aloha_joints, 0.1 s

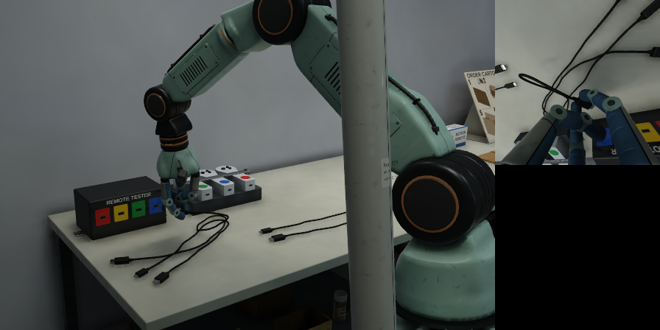R joints -16 35 84 -11 56 -16, 529 120 81, -1 -13 -99, 79 61 -9, 19, tips 0 28 102, 11 5 148, -12 4 148. Torso joints 258. Base. Camera -467 661 525, 78 -56 -29, -58 -82 1
[-0.273, 0.608, 1.466, -0.200, 0.976, -0.275, 0.14, 0.000, 0.028, 0.102, 0.011, 0.005, 0.148, -0.012, 0.004, 0.148, 0.258, 0.000, 0.000, 0.000]

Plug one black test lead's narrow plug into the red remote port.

[-0.184, 0.605, 1.464, -0.142, 0.952, -0.185, 0.11, 0.000, 0.028, 0.103, -0.010, 0.002, 0.137, 0.009, 0.001, 0.137, 0.258, 0.000, 0.000, 0.000]
